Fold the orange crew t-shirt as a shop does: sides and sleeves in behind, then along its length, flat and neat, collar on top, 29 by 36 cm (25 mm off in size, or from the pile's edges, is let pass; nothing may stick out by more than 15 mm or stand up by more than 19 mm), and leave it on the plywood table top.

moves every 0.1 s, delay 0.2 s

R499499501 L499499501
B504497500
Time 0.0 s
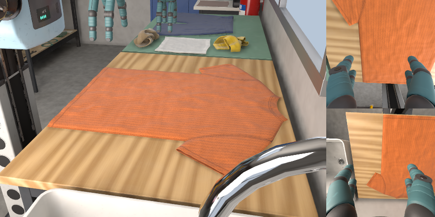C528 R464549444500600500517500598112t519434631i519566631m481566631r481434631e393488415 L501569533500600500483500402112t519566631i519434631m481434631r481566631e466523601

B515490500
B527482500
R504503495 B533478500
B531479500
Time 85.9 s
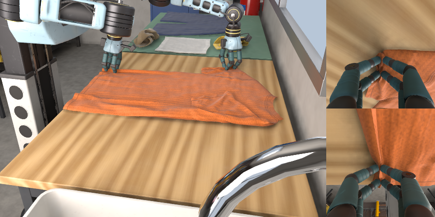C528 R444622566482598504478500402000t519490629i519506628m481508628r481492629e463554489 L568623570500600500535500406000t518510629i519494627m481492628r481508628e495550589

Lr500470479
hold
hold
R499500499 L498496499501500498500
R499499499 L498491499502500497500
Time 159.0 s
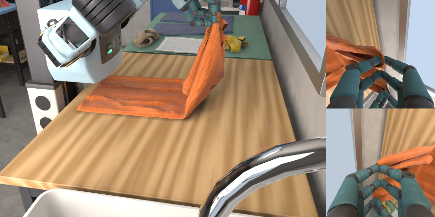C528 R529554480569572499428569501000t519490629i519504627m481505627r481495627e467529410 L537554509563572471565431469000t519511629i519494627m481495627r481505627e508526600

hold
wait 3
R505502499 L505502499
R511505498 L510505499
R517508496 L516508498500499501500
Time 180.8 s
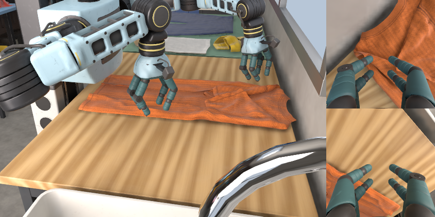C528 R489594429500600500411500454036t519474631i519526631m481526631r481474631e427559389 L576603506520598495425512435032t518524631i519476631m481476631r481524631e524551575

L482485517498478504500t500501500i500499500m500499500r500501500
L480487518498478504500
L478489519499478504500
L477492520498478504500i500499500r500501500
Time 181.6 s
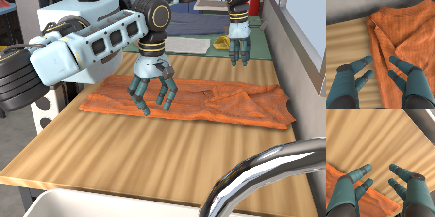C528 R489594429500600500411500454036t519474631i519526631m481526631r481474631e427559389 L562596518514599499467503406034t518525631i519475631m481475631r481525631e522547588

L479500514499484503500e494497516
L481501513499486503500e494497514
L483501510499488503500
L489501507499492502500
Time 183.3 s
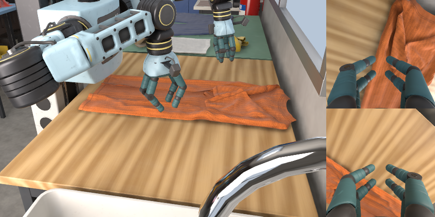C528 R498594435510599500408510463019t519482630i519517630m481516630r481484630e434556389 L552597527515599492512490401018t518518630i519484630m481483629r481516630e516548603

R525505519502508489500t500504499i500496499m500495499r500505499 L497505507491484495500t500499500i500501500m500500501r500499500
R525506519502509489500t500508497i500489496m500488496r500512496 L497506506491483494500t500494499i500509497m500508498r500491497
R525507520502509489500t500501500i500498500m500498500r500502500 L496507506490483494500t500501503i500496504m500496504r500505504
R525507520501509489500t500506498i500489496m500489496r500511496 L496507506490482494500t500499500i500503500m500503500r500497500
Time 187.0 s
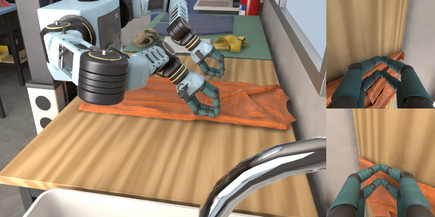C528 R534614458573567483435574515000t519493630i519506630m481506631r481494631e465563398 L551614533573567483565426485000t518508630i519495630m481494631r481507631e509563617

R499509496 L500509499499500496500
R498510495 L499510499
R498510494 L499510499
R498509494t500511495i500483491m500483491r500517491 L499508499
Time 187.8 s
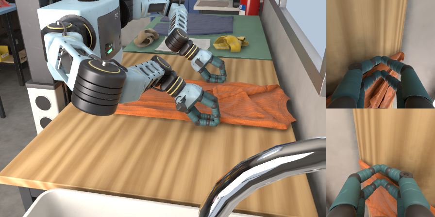C528 R533620455577561483440579514000t519495629i519504630m481505629r481495630e462567397 L552620532577561482560421486000t518506629i519496630m481495630r481505630e509567616

R499499500 L499499500m500535472
R499494500m500465474 L499494500i500535473m500536472
R501487500m500465473 L501488500
R510481499t500523486m500464473r500536473 L510481498e502489499
R522478497e506487502 L521478496t500476486r500464473e504487497
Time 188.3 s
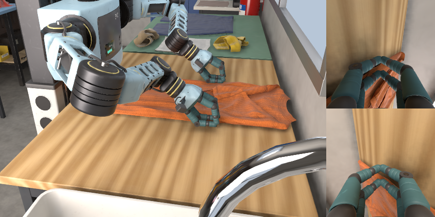C528 R533619455577562483440579514000t519495629i519504630m481505630r481495630e462566397 L552619532577562482560421486000t518506629i519496630m481495630r481505630e509567616

R533483495e510488505 L533483494e508490492
R538490494r500536472e512491508 L538491493e510494490
R532497495t500522486m500465472 L532497494m500537472r500463472e508497490
R522500496t500517490i500473481m500471480r500529479 L522500496t501479487i500532476m500533475r500467475
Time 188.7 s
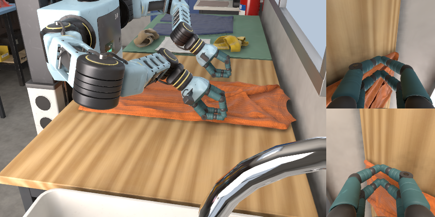C528 R541613454577562482440579514000t519495629i519504630m481505630r481495630e465562398 L560613531577562483560421486000t518505629i519496630m481495630r481505630e511563614

R511500498t500511494i500481488m500480487r500521487 L511500498t500485491i500525484m500526483r500475483
Rt500504498i500490495m500489494r500511494 Lt500491495i500516491m500517490r500483490
Rt500498500i500500499m500499498r500502498 Lt500498499i500506497m500507496r500493496
Rt500498500r500501498 Lt500501500i500501499m500502498r500498498
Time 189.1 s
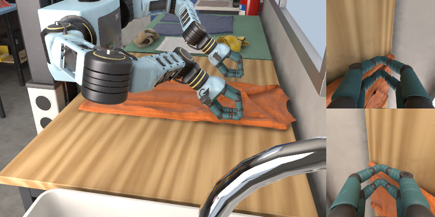C528 R549613452577562482440579514000t519495629i519505630m481505630r481495630e467562399 L568613529577562482560421486000t518506630i519496630m481495631r481505630e513563612

Rt500499500i500500499
Rm500498499
Rt500497501i500503502m500503501r500498501
Rt500498501 L499499499r500497499
Rt500499501i500501501m500502501 Lt500501501i500497501m500498501r500502501
Ri500499501m500500501r500500501
Rt500502500i500498500r500501500 Li500498501
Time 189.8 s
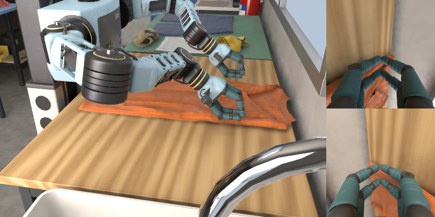C528 R549613452577561482440579514002t519490630i519508631m481509630r481492631e467562399 L568613529577562482560421486000t518508630i519494630m481493630r481507630e513563612

Rt500502500i500498500m500498500r500502500 L498500500t500499500i500500501m500500501r500500501
Rt500505497i500490495m500491495r500509495 Lt500498500i500501500m500501500r500499500
Rt500515492i500476485m500476485r500524485 Lt500497500i500502500m500502500r500498500
R501498500501501501500t500513493i500479487m500479487r500521487 L501498499499500501500t500503500i500497500m500497500r500503500
R506496499504501501500t500506498i500491495m500490495r500510495 L505495497497499503500t500503500
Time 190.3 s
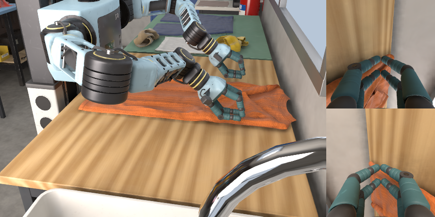C528 R549613452577561482440579514000t519492630i519505630m481507630r481494630e467562399 L568613529577562482560421486000t518508631i519493631m481492631r481508631e513563612

R510493499507502502500t500497501i500504500m500503500r500496500 L509492495494498505500t500504500i500496500m500496500r500504500
R514491498509503502500t500494502i500509502m500508502r500491502 L512491494492497506500
R516490499511504503500t500493502i500510502m500509502r500490502 L514490493491496507500t500503500i500497500m500497500r500503500
R518490499512504503500t500495501i500507501m500507501r500493501 L516490492491496507500t500502500
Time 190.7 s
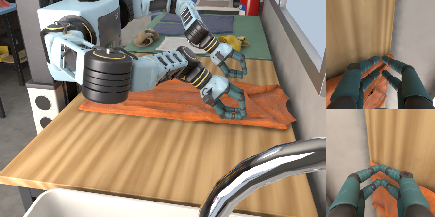C528 R551612452576563484439578518000t519493630i519505630m481506629r481494630e467562399 L570612528575563481563423489004t518511631i519490631m481490631r481510631e513563612

R519490498513504504500t500496500i500505500r500496500 L518489492490496508500t500502500i500498500r500502500
R521491498514504504500t500498500m500502500r500498500 L518490491489496509500
R522491498515505504500t500498500i500502500m500502500r500498500 L519491490488495509500t500502500i500497500m500498500r500502500
R522493499515505504500 L520492490487495510500
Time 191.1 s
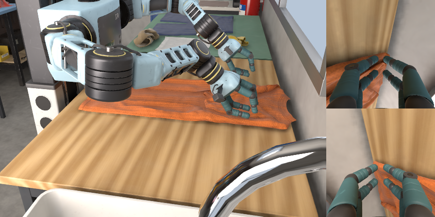C528 R558608451572569490437571533012t519486631i519514631m481515631r481485631e468561400 L576608524569569477571429502010t518513631i519487631m481487631r481513631e515561609

R522494499516505504500t500498500i500502500m500502500r500498500 L521494489487495510500t500503500i500497500m500497500r500503500e507497488
R523496499516505504500 L521494490487495510500
R522497499516505504500t500498500i500503500m500502500r500498500 L520496490487494510500t500503500i500497500m500497500r500503500
R522498499516505504500i500502500e510501508 L520497490486494511500e504502491
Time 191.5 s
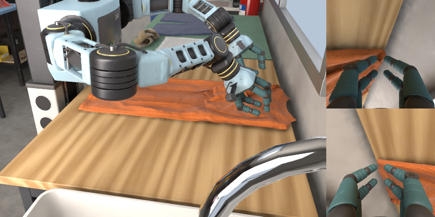C528 R567606451568573500437559550016t519484631i519516631m481516631r481484631e471561402 L583606520561573470579441516015t518516631i519484631m481485632r481515631e517561605

R520500498517506504500t500498500i500503500m500502500r500498500 L519499491486494511500t500503500i500497500m500497500r500503500e507506487
R519501499517506504500t500498500m500502500r500498500 L519500492486495510500e508508487
R517502498517506505500t500497500i500503500m500503500r500497500 L517502493487495510500t500503500i500497500m500497500r500503500e507508487
R516504499516505504500 L515504493487495510500
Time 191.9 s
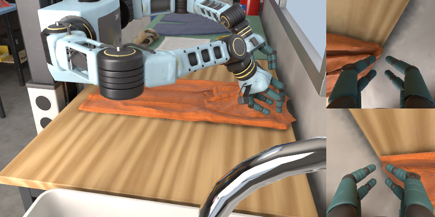C528 R575606450565576510438545564021t519482631i519519631m481518631r481482631e474562405 L590605516553576463584456531021t518519631i519482632m481482632r481518631e519562601

R514505499516505504500 L513505495487494510500
R512506499515505504500 L512506496487495510500
R510506498515505504500 L510506497488495509500
R508507498514505504500 L508507498489495508500
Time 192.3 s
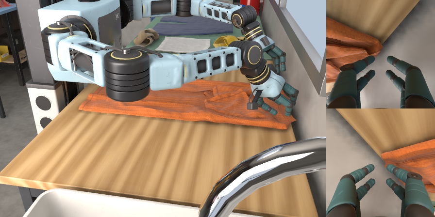C528 R580608450562576521440527575026t519479631i519521631m481521631r481479631e477565407 L596607514546576454587473542025t518521631i519479632m481480632r481520632e521565597

R505507498513504503500 L506507498490496508500
R504507499512504503500 L505507500490496508500
R502507498510504503500 L503507501491496507500
R501507498509503503500 L502506501492497506500
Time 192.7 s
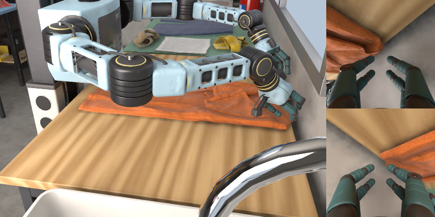C528 R583611450560574531444511582026t519479631i519521631m481521631r481479631e478568408 L599610513540574447586488549026t518521631i519479632m481480632r481520632e521568595

R500505498507502502500 L501505501494498504500
hold
R499500500
hold
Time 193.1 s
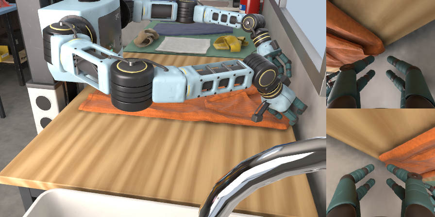C528 R584613449559572537447501585026t519479631i519521631m481521631r481479631e478571408 L600612513537572441585499552026t518521631i519479632m481480632r481520632e521571595

hold
hold
R498503502 L498505500
R497507504 L498511500
R497511504 L498514500
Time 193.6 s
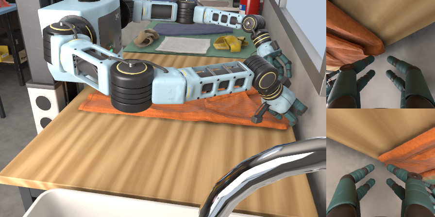C528 R584613449559572537447500585026t519479631i519521631m481521631r481479631e478571408 L600612513537572441585500553026t518521631i519479632m481480632r481520632e521571595

R498512502 L499514500
R498511501 L499511500
R498509500 L499510500
R499506500
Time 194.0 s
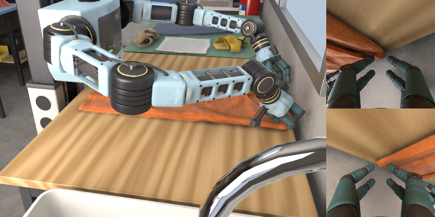C528 R584618450559572537447500585026t519479631i519521631m481521631r481479631e477573409 L600617513537572441585500553026t518521631i519479632m481480632r481520632e521573595

R499504500 L499503500
hold
hold
hold
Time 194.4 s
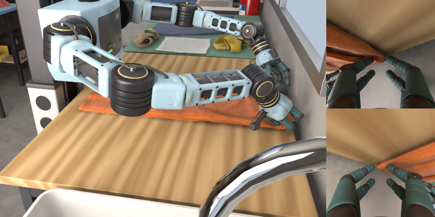C528 R584619450559572537447500585026t519479631i519521631m481521631r481479631e477573409 L600619513537572441585500553025t518521631i519480631m481480632r481520632e521574594

Rt500503499i500497499m500497499r500504499 Lt500497500i500504499m500505499r500495499
Rt500506498i500492497m500491497r500509497 L498500500t500494498i500509497m500510497r500490497
Rt500503499i500497499m500496499r500504499 Lt500498499i500504499m500504499r500496499
Rt500508498i500486496m500487496r500513496 Lt500493498i500511497m500511497r500490497
R499500501t500500501i500500501m500500501r500500501 Lt500500501i500500501m500500501r500500501
Rt500506498i500490497m500490497r500510497 Lt500497500i500504499m500505499r500495499
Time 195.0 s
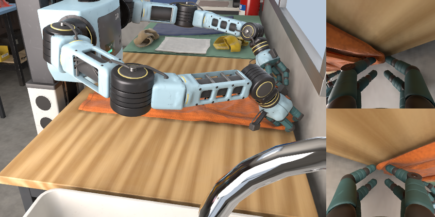C528 R584619450559572537447500585018t519483630i519517629m481515629r481485629e478573409 L600619513537572441585500553017t518517630i519485630m481486630r481514630e521574594

Rt500511496i500484493m500484493r500516493 Lt500495499i500507498m500507498r500493498
Rt500509497i500488496m500488495r500512495 Lt500496499i500505499m500505499r500495499
Ri500491497m500492497r500508497 Lt500496499i500505499m500504499r500496499
R498499500t500503500i500495499m500496499r500505499 L498500500t500499500i500502500m500501500r500499500
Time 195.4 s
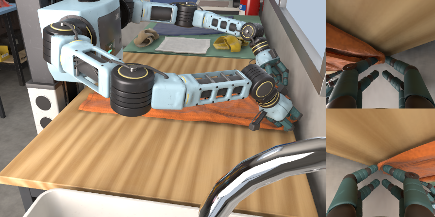C528 R584619450559572537447500585001t519491628i519508627m481506627r481494627e478573409 L600619513537572441585500553007t518513630i519489629m481492629r481508629e521574594

Rt500506498i500490496m500491496r500509496 Lt500496499i500505498m500505498r500495498
Rt500507498i500490496 L498500500
R499500501t500506498i500491497m500491497r500509497 Li500504499r500496499
Rt500511495i500484492m500484492r500516492 L498499499t500494498i500509496m500510496r500490496
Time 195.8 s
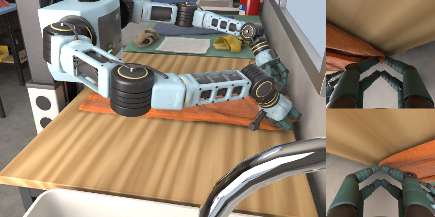C528 R583619450559572537447500585001t519491629i519508628m481506628r481494628e477573409 L600619512537572441585500553001t518510629i519493628m481494629r481507629e521574595

Rt500513494i500480490m500481490r500519490 Lt500490495i500516492m500516491r500484491
Rt500520489i500472482m500473482r500527482 Lt500483491i500525485m500525484r500475484
R498500501t500521488i500471480m500471480r500528480 Lt500479488i500530479m500530478r500470478
Ri500470479m500471479r500529479 L498499500i500530478r500470478
Lm500530478
Lt500479488
L499500500
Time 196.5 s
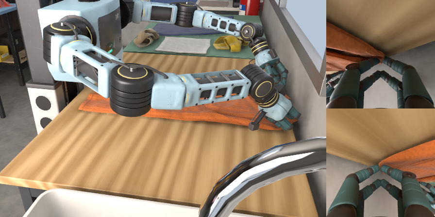C528 R583619451559572537447500585000t519491629i519507628m481505628r481495628e477573408 L599619512537572441585500553000t518509629i519493628m481495628r481505628e521574595

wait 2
R499497500 L498497500
R499494501 L498494500
R498490501 L497490500
R496486501 L496486501
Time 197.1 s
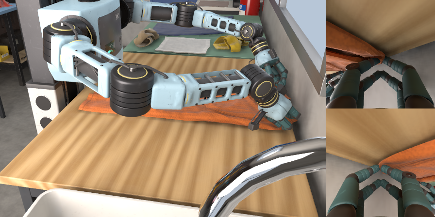C528 R583619451559572537447500585000t519491629i519507628m481505628r481495628e477573408 L599619512537572441585500553000t518509629i519493628m481495628r481505628e521574595

R494483501 L494483501
R493482501 L493482502
R494485502 L494485501
R496491501 L496491501
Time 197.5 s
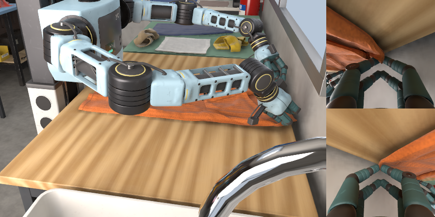C528 R582614451559572537447500585000t519491629i519507628m481505628r481495628e476571407 L598614512537572441585500553000t518509629i519493628m481495628r481505628e520571597

hold
hold
hold
hold
hold
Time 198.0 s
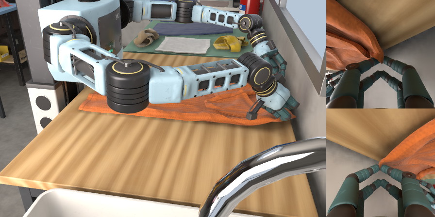C528 R581612451559572537447500585000t519491629i519507628m481505628r481495628e476570407 L597612513537572441585500553000t518509629i519493628m481495628r481505628e520571598

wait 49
Li500530478
hold
hold
hold
hold
hold
hold
hold
hold
hold
hold
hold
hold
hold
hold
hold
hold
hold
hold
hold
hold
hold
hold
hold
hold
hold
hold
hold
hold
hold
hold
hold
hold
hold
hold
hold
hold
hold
R498497500502498500500 L498497501498502501500
R497494499504496500500 L497495501497504502500
R496492499506493500500 L496492502495507502500
R495491499507492500500 L496491503494508503500
R495490499508491500500 L496490504492509503500
